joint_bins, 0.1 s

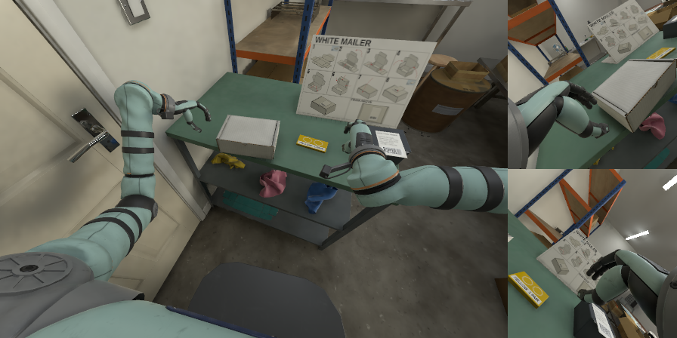R joints 80 63 -83 133 34 -108 138, 529 -151 163, 65 -3 -76, 75 -5 65, 29, tips 13 19 104, 18 59 105, 3 61 105. L joints 38 28 20 98 88 -113 32, 562 300 122, 7 -35 -93, -95 28 -17, 40, tips 13 -13 104, 18 -65 105, 4 -66 106. Torso joints 235. Base. Camera 141 18 500, 57 15 -81, 21 -98 -3

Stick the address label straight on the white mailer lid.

125 145 120 132 105 145 129 96 128 128 128 128 128 128 128 128 128 129 130 125 131 121 124 150 127 128 128 128 128 128 128 128 128 128 127 128 128 128
